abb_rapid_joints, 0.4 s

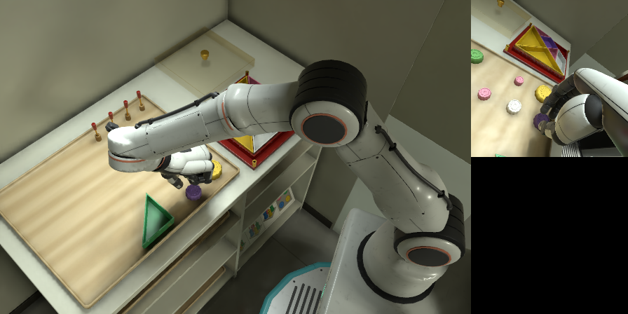R joints -8 37 94 -56 89 114, 597 -41 82, 1 1 -100, -46 -89 -2, 13, tips 21 49 176, 34 83 178, 9 84 178, -14 57 94, -30 56 84. Torso joints 530. Base. Camera 277 496 1044, 19 -55 -81, -92 -38 4
MoveAbsJ [-8.2,36.7,93.5,-55.9,89.0,114.1], vmax, fine, tool0;
g_MoveTo 12.7;
Set_thumb [21.3,49.5,176.5];
Set_index [33.7,83.3,177.9];
Set_middle [8.9,83.7,177.5];
Set_ring [-14.0,56.8,93.7];
Set_little [-29.9,55.5,84.4];
Set_torso [530.2];
Set_base [0.0,0.0,0.0];

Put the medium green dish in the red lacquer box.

MoveAbsJ [-15.2,40.2,89.2,-56.1,89.1,113.3], vmax, fine, tool0;
g_MoveTo 13.2;
Set_thumb [21.4,49.1,176.4];
Set_little [-29.5,55.6,84.5];
